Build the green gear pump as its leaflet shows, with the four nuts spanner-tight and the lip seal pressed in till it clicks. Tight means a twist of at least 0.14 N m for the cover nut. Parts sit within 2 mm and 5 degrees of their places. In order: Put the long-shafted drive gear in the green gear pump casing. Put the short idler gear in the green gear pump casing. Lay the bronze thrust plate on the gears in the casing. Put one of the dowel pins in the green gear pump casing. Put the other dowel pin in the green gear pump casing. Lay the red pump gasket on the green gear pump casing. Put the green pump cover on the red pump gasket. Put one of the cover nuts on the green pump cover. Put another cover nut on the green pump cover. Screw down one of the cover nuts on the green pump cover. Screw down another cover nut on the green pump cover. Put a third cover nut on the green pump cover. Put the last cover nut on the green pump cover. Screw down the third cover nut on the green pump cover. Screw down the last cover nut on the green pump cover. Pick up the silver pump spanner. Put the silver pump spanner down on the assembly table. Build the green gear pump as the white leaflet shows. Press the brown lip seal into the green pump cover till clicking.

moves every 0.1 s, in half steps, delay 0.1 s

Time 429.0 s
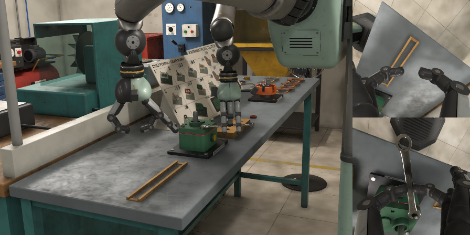C514 R542603618500599489498489401007t500485629i523578645m500509631r477580644e551501693 L473583534500600500400500493024t500522629i523398629m500480630r477399631e501487472

Rt500504498i500504498m500493496r500502499
Ri500506497r500505498
Ri500507496r500506497
R503500500i500506497r500505497
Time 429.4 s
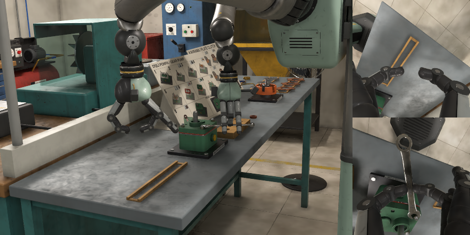C514 R542603618500599489498489401007t500485630i523582643m500509631r477583643e551501693 L473583534500600500400500493024t500522629i523398629m500480630r477399631e501487472

R503500497500502500500
R503500495501504502500
R503500495500506503500i500501499r500502499
R502500493498508501500
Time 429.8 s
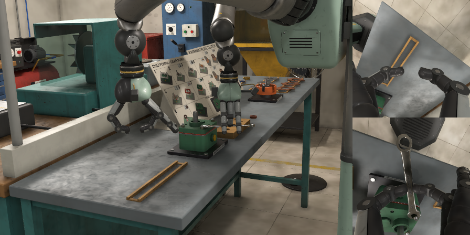C514 R543603618500599490496490401007t500485630i523587641m500509631r477586641e550501692 L473583534500600500400500493024t500522629i523398629m500480630r477399631e501487472

R501498492500510500500
R502498490500512500500t500505497i500499501m500492495r500498501
R501498492500514500500i500496502r500496502
R501498492500512500500t500506497m500491495r500494503
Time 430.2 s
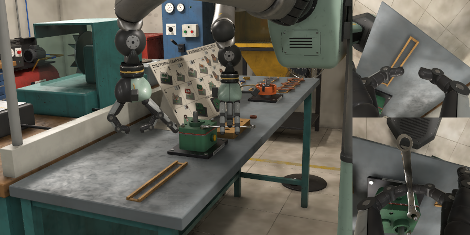C514 R542603616499599489488489401007t500485630i523587641m500509631r477587641e549502691 L473583534500600500400500493024t500522629i523398629m500480630r477399631e501487472

R499498493500510500500i500496502r500494503
R500500497500506500500t500505497i500497501m500493495r500497502
R502500499
R500498500t500506497i500497501m500491495r500499501
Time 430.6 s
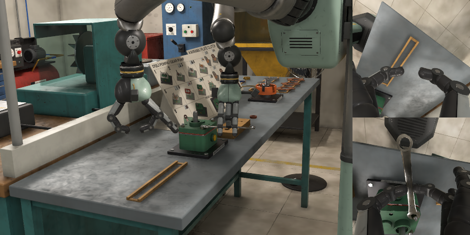C514 R542603614499599490482490402007t500485630i523582643m500509631r477581644e548503690 L473583534500600500400500493024t500522629i523398629m500480630r477399631e501487472

hold
R498498501i500498501r500497501
R498500501
R498500501
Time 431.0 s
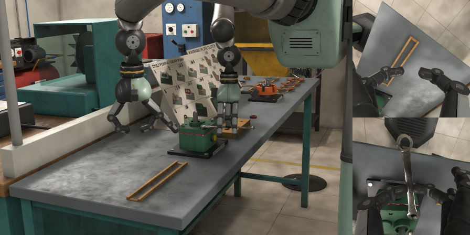C514 R542603614498599490482490402007t500485630i523580644m500509631r477580644e548503689 L473583534500600500400500493024t500522629i523398629m500480630r477399631e501487472

R503498500
hold
hold
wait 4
R503500500500504500500
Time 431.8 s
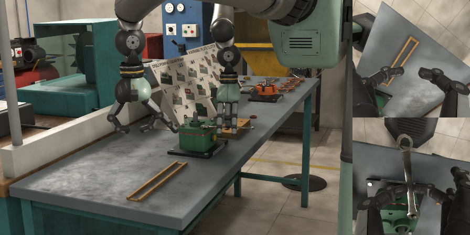C514 R541603614498599490482490402007t500485630i523579644m500509631r477578645e548503689 L473583534500600500400500493024t500522629i523398629m500480630r477399631e501487472

R502500496500510503500
R502500496500510503500
R502498499500504500500
R500498500t500504497i500501500m500494496r500502499
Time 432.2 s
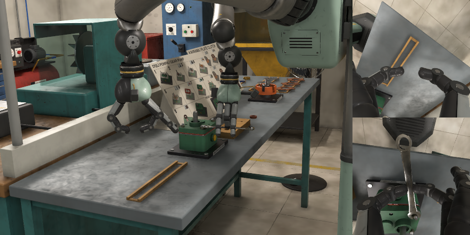C514 R541603614497599490477489403007t500485630i523579644m500509631r477578645e548504689 L473583534500600500400500493024t500522629i523398629m500480630r477399631e501487472

Ri500505498r500505498
R503498500i500506497r500507497
hold
hold
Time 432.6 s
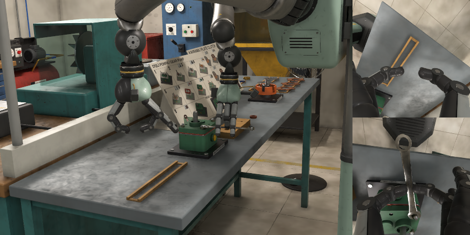C514 R541603614497599490477490403007t500485629i523582643m500509631r477581644e547503689 L473583534500600500400500493024t500522629i523398629m500480630r477399631e501487472

Ri500503499m500494497r500503498
hold
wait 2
R503500497500504500500i500501499r500501499
R501500494500508500500
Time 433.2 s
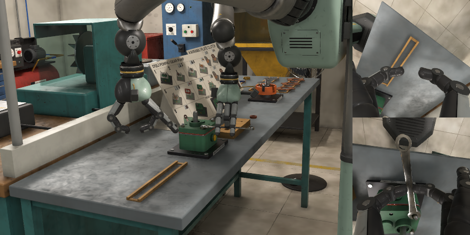C514 R541603614497599490477490403007t500485629i523587641m500509631r477587641e547503689 L473583534500600500400500493024t500522629i523398629m500480630r477399631e501487472

R501498494500508500500
hold
R500498500
hold
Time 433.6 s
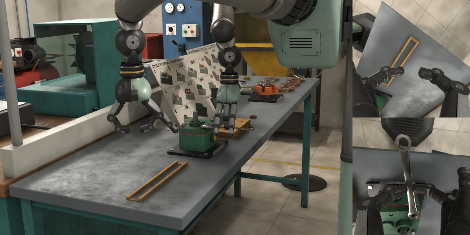C514 R541603613497599490473490404007t500484630i523588640m500509631r477588640e547504688 L473583534500600500400500493024t500522629i523398629m500480630r477399631e501487472

R498498501
R503498500
hold
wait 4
R503500503500496500500
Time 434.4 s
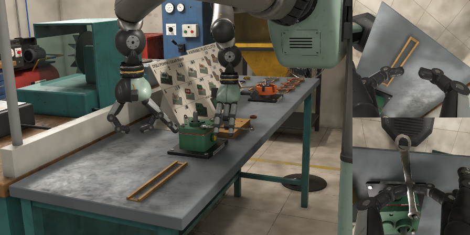C514 R541603613497599490472490404007t500484630i523588640m500509631r477588640e547504688 L473583534500600500400500493024t500522629i523398629m500480630r477399631e501487472

R504500507500490500500
R505498509500486500500
R506498511499484498500
R505498509499486498500
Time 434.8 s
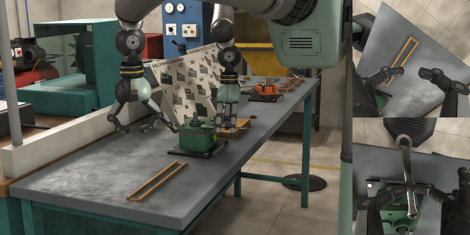C514 R541603614498599490480490403007t500484629i523588640m500509631r477588640e548504689 L473583534500600500400500493024t500522629i523398629m500480630r477399631e501487472

R504498507500492500500t500505497i500499501r500499501
R501498504t500506496i500497502m500493496r500497502
R501498502500498500500i500496502r500495503
R500498500i500496502r500494503
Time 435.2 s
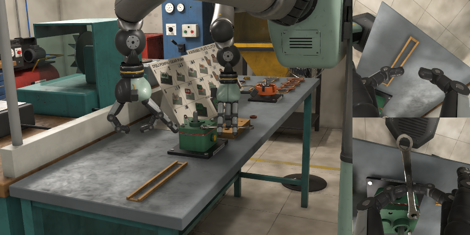C514 R541603615499599489485489402007t500485629i523587641m500509631r477586641e549503690 L473583534500600500400500493024t500522629i523398629m500480630r477399631e501487472

Ri500496502m500492496r500494503
R500500500i500495502r500495502
hold
R498498501i500496502m500492495r500498501
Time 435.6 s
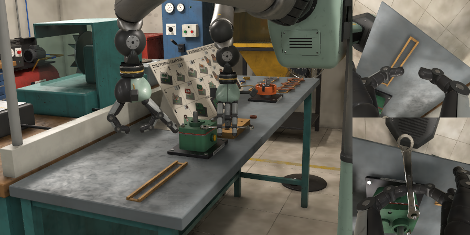C514 R541603615499599489486489402007t500485629i523581644m500509632r477579644e549503690 L473583534500600500400500493024t500522629i523398629m500480630r477399631e501487472

R497498503
R503498500
hold
hold
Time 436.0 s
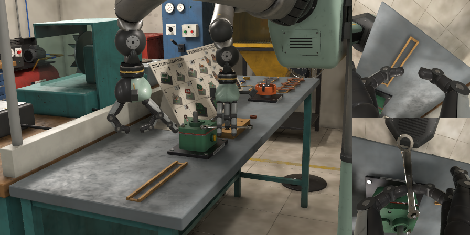C514 R541603615499599489486489402007t500485629i523578645m500509631r477578645e549503690 L473583534500600500400500493024t500522629i523398629m500480630r477399631e501487472

hold
R504498502
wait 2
R503498497500506500500
R503498495501512502500
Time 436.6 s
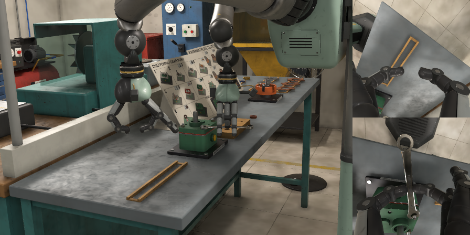C514 R541603615499599489485489402007t500485629i523578645m500509631r477578645e549503690 L473583534500600500400500493024t500522629i523398629m500480630r477399631e501487472

R501498492500514503500
R500498490500516503500
R501498492500516500500
R501498492500516500500
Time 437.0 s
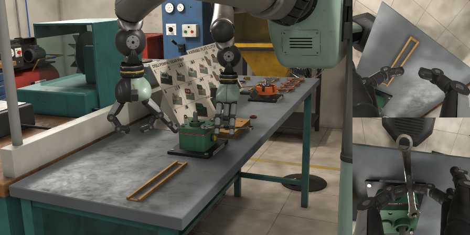C514 R540603613497599490476489403007t500485629i523578645m500509631r477578645e548504689 L473583534500600500400500493024t500522629i523398629m500480630r477399631e501487472

R499500493500512500500
hold
R500498500
R504498502
hold
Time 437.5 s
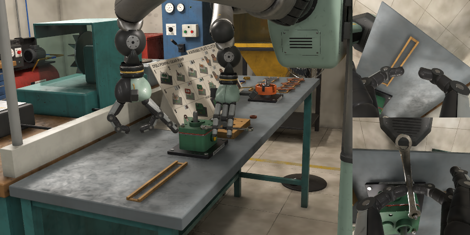C514 R540603612497599490469489406007t500485629i523578645m500509631r477578645e546505687 L473583534500600500400500493024t500522629i523398629m500480630r477399631e501487472

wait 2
R503498500
hold
R504498502
R507498502501498502500
R510498502
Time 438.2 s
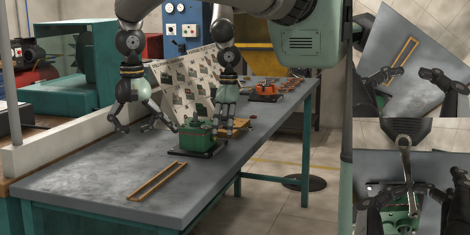C514 R540603612497599490469489406007t500485629i523578645m500509631r477578645e547505687 L473583534500600500400500493024t500522629i523398629m500480630r477399631e501487472

R513500500
R516500500
R514498501
R508498501
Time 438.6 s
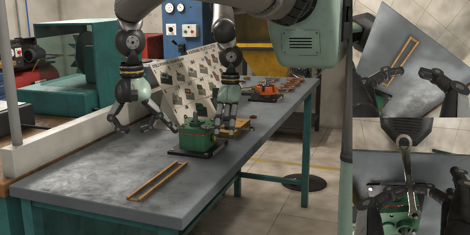C514 R542603612496599490470490405007t500485629i523578645m500509631r477578645e546505687 L473583534500600500400500493024t500522629i523398629m500480630r477399631e501487472

hold
hold
R503498500
hold
R508498504500494500500
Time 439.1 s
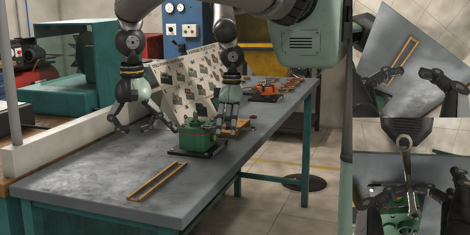C514 R543603612496599491470490405007t500485629i523578645m500509631r477578645e546505687 L473583534500600500400500493024t500522629i523398629m500480630r477399631e501487472

R515496509499486498500
R519496513499480498500
R520496515500478500500
R517496512500484500500
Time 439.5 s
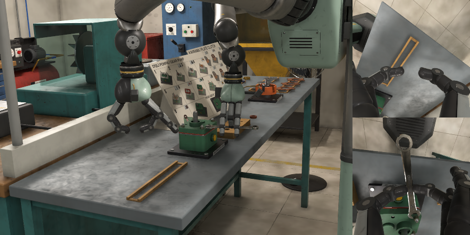C514 R545603613498599490478490403007t500485629i523578645m500509631r477578645e548505689 L473583534500600500400500493024t500522629i523398629m500480630r477399631e501487472

Rt500506497m500491494
R506498501500498500500
hold
hold
